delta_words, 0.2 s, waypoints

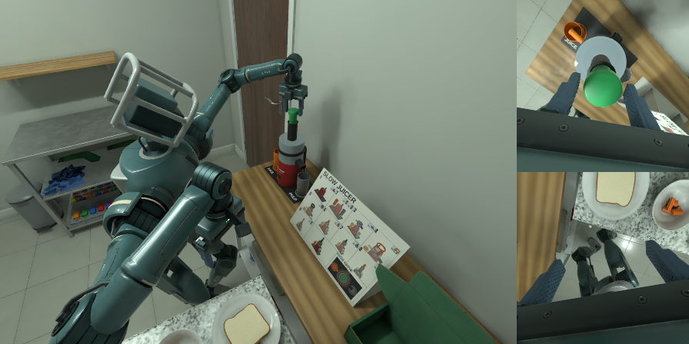R -100 535 362, 0 100 -1, -56 0 -83, 110. L 135 524 1024, 8 99 10, 81 0 -59, 60. Base. Camera 939, -2 65 76, 100 4 0

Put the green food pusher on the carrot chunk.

R right 0 L right 0 tipaway 0 open 5 B500500500
